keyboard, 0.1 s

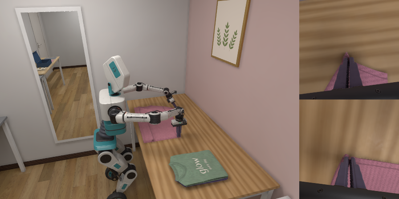R 232 1036 1410, 1 100 1, -97 1 -24, 6. L 277 1032 1927, 46 88 11, 23 0 -97, 4. Base. Camera 1050, -1 43 90, 100 3 0

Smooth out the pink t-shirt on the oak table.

R> a1 x5 L> a1 f1 x2
